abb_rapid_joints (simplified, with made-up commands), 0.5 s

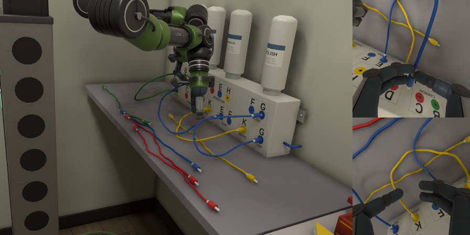R joints -27 -9 94 -22 -105 -37, 367 -112 84, 17 13 -98, 42 89 19, 26, tips 0 -22 129, 12 21 130, -12 21 131. L joints -33 0 93 -26 -111 -41, 425 55 136, 20 -11 -97, -30 94 -17, 3, tips 0 13 128, 12 -3 131, -12 -11 131. Torso joints 821. Base. Camera -187 -974 436, 46 82 -34, 89 -46 9
T_ROB_R: MoveAbsJ [-27.3,-9.5,93.8,-21.6,-104.6,-36.8], v10, fine, tool0;
T_ROB_R: g_MoveTo 26.3;
T_ROB_R: Set_thumb [0.0,-22.3,129.4];
T_ROB_R: Set_index [11.5,21.1,130.3];
T_ROB_R: Set_middle [-11.5,21.2,130.5];
T_ROB_L: MoveAbsJ [-32.9,-0.2,92.8,-26.1,-110.5,-40.6], v10, fine, tool0;
T_ROB_L: g_MoveTo 3.1;
T_ROB_L: Set_thumb [0.0,12.9,128.4];
T_ROB_L: Set_index [11.5,-3.2,130.6];
T_ROB_L: Set_middle [-11.5,-11.4,130.5];
Set_torso [821.4];
Set_base [0.0,0.0,0.0];

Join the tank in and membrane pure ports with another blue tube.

T_ROB_R: MoveAbsJ [-22.1,-21.3,105.3,-16.5,-102.2,-31.5], v150, fine, tool0;
T_ROB_R: Set_thumb [0.0,-22.7,129.6];
T_ROB_R: Set_index [11.5,21.0,130.4];
T_ROB_R: Set_middle [-11.5,21.8,130.6];
T_ROB_L: MoveAbsJ [-41.0,14.3,70.9,-30.5,-110.3,-41.5], v200, fine, tool0;
T_ROB_L: g_MoveTo 0.0;
T_ROB_L: Set_thumb [0.0,4.4,123.5];
T_ROB_L: Set_index [11.5,3.9,126.4];
T_ROB_L: Set_middle [-11.5,-2.9,126.0];
